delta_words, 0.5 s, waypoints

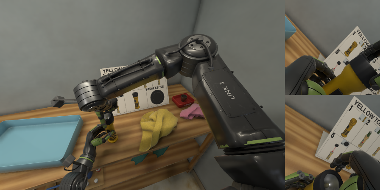R -157 376 325, 1 100 -1, -9 1 100, 75, tips 15 2 124, 24 93 125, 6 92 125, -9 40 62, -21 39 56. L -161 458 323, 73 0 68, 68 0 -73, 34, tips 15 -22 124, 21 -70 125, 4 -71 125, -13 -71 122, -28 -67 109. Base. Head -22 38. Camera 552, 0 62 79, 100 0 0

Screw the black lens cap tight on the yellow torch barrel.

R right 1 away 1 ccw 55 tipleft 1 close 7t499503500i499495500m500497500r499501504l500500503 L right 1 tipaway 0 close 15t504459483i500522493m500513495r501506498l501500500 B500500500
